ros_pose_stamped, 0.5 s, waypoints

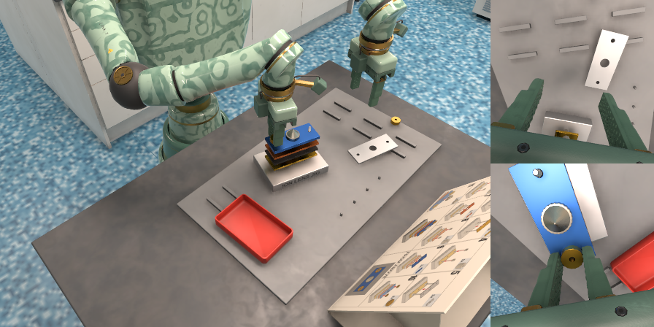R 505 -27 1016, 0 1 -100, 96 -28 -1, 24. L 520 220 1035, 1 1 -100, 99 -16 1, 64. Base. Camera 1038 -434 1668, -57 35 -74, 54 84 -2
right_pose: {position: {x: 0.5054, y: -0.0272, z: 1.0157}, orientation: {x: -0.800, y: -0.599, z: 0.000, w: 0.004}}
right_gripper: {position: 0.0240}
left_pose: {position: {x: 0.5202, y: 0.2198, z: 1.0348}, orientation: {x: 0.761, y: 0.649, z: 0.006, w: 0.001}}
left_gripper: {position: 0.0637}
base: {forward: 0.0000, left: 0.0000, turn_left: 0.000}

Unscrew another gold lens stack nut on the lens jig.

right_pose: {position: {x: 0.5055, y: -0.0272, z: 1.0143}, orientation: {x: -0.856, y: -0.517, z: 0.000, w: 0.004}}
right_gripper: {position: 0.0390}
left_pose: {position: {x: 0.5200, y: 0.2203, z: 1.0341}, orientation: {x: 0.759, y: 0.651, z: 0.007, w: 0.001}}
base: {forward: 0.0002, left: -0.0005, turn_left: 0.000}
